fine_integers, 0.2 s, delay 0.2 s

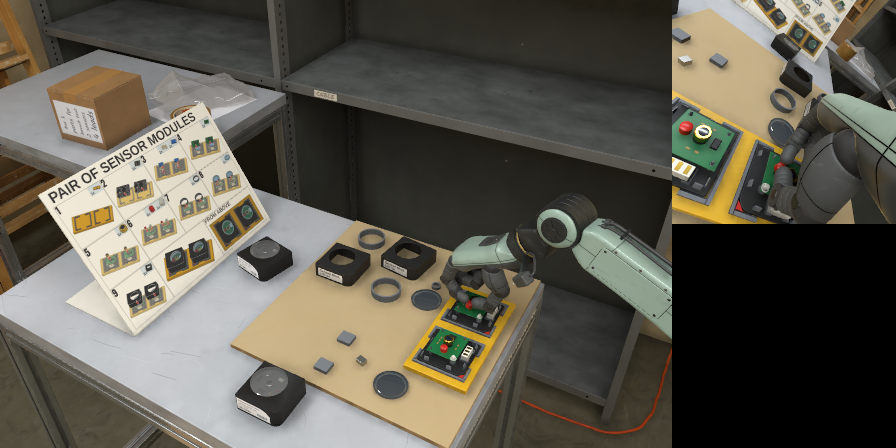R 505 -171 47, 3 -1 -100, 94 -34 3, 0, tips 23 42 129, 25 67 131, 8 53 79, -14 51 71. Base. Camera 416 696 829, 30 -76 -58, -94 -34 -3
50481,-17148,4728,25552,17832,285,0,2250,4237,12870,2487,6689,13086,824,5327,7911,-1353,5058,7106,0,0,0

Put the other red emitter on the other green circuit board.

50246,-17244,3871,25549,17825,283,26,2344,4719,12664,2557,6281,12880,820,5329,7901,-1351,5062,7097,-4,1,0
